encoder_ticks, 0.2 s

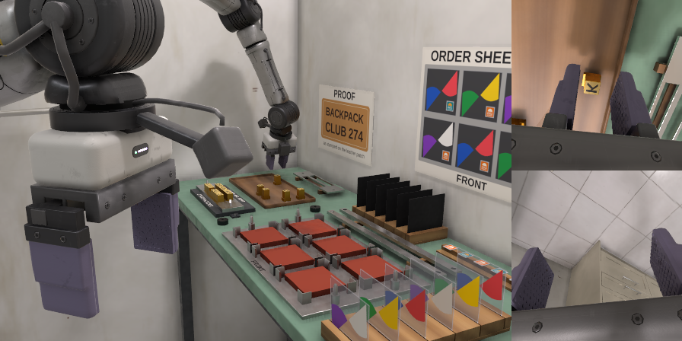R joints 5 47 4 105 50 -108 9, 410 -485 1170, 0 0 -100, 0 -100 0, 94. L joints 17 80 -85 77 68 -37 -30, 151 687 953, -23 25 -94, 74 67 0, 32. Torso joints 649. Base. Camera 626 -766 1326, -34 91 -25, 94 35 -2
2109,2586,2093,3245,2613,814,2150,94,2242,2958,1079,2929,2822,1627,1703,32,649,0,0,2048

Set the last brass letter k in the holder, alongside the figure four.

2109,2586,2093,3245,2613,814,2150,94,2236,2932,1077,2897,2824,1637,1698,32,649,0,0,2048
